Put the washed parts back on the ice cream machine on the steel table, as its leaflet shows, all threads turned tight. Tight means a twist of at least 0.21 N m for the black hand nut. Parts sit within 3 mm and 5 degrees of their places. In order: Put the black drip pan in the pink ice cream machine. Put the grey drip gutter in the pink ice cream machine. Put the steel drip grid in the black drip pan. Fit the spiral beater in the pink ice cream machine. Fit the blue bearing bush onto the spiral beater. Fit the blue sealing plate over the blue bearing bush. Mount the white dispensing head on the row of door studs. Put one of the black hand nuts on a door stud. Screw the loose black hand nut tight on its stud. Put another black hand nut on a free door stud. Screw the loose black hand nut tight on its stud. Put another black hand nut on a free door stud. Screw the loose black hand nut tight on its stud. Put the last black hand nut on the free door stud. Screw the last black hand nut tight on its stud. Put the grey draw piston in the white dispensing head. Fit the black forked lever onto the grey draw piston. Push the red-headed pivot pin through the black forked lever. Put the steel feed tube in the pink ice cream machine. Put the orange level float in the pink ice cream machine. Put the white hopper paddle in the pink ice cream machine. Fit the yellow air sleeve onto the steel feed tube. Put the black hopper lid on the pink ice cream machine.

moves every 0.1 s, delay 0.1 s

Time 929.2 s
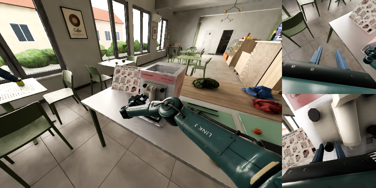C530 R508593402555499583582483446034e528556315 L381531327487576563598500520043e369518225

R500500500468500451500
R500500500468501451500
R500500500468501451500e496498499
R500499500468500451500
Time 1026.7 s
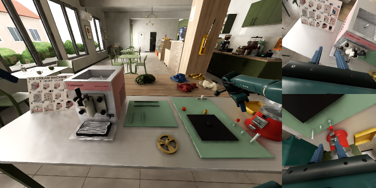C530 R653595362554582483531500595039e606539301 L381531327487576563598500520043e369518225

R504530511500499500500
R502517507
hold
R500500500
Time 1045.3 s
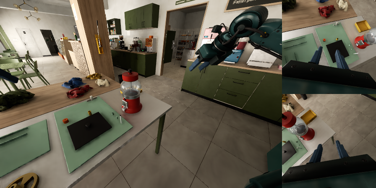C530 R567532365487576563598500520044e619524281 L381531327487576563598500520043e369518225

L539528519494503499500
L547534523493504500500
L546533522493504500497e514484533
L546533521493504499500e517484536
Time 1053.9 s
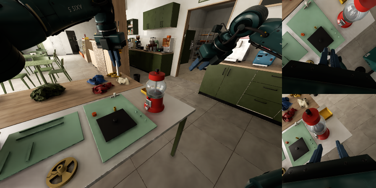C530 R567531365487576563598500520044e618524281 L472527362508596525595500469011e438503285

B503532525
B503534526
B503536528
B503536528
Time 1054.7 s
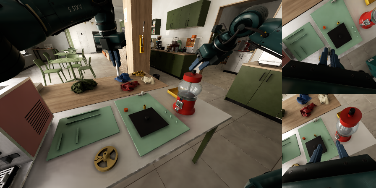C530 R567531365487576563598500520044e618524281 L472527362508596525595500469011e438503285

B503540531
B503540531
B504540531
B504540531
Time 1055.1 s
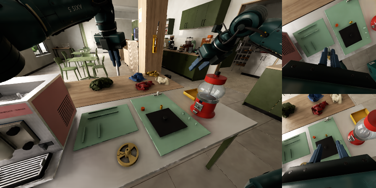C530 R567531365487576563598500520044e618524281 L472527362508596525595500469011e438503285

B504539531
B503539531
B503538530
B503538530
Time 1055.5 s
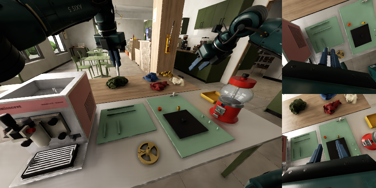C530 R567531365487576563598500520044e619524281 L472527362508596525595500469011e438503285

B503538529
B503537528
B504535527
B504534527
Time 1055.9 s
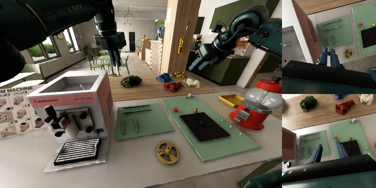C530 R567531365487576563598500520044e619524282 L472527362508596525595500469011e438503285

B503532526
B502531525
B503530523
B503528522
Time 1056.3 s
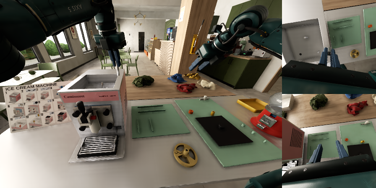C530 R567531365487576563598500520044e619524282 L472527362508596525595500469011e438503285

B503526521
B502525519
B502523517
B502521516
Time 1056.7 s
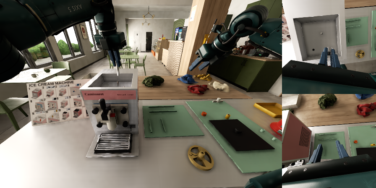C530 R567531365487576563598500520044e619524281 L472527362508596525595500469011e438503285

B502518515
B502516513
B501514511
B501512509
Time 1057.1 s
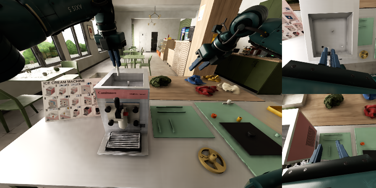C530 R567531365487576563598500520044e619524281 L472527362508596525595500469011e439503285

B501509507
B501507506
B501505504
hold
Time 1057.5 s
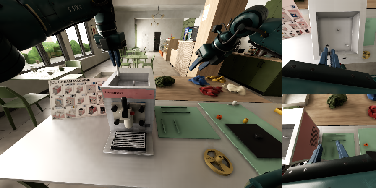C530 R567531365487576563598500520044e619524281 L472527362508596525595500469011e438503285

hold
hold
hold
hold
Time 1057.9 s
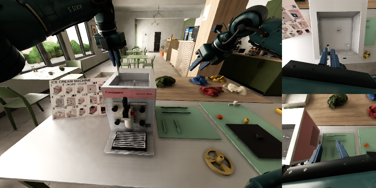C530 R567531365487576563598500520044e618524281 L472527362508596525595500469011e438503285

hold
hold
L501511500
L501523500
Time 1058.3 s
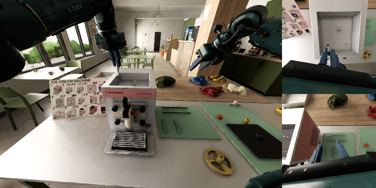C530 R567531365487576563598500520044e618524281 L472529362508596525595500469011e437503285

L500527500
L501526500
L501526499
L501524499
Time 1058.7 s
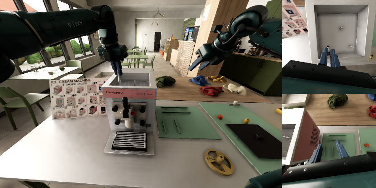C530 R567531365487576563598500520044e618524281 L472540362508596525595500469011e430506286

L500515500
L500505500
hold
hold
hold
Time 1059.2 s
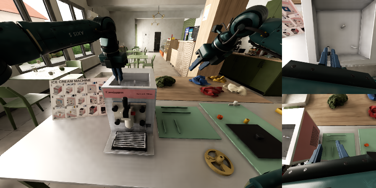C530 R567531365487576563598500520044e618524281 L473544362508596525595500469011e428507286

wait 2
L500501500
L500503500
L500505500
L501506500
L501506500
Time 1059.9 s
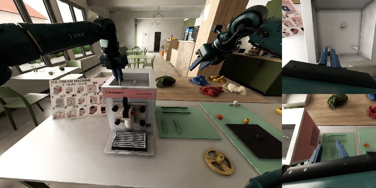C530 R567531365487576563598500520044e619524281 L473546362508596525595500469011e427508286

L500505500
L500505500
L500505500
L500506500
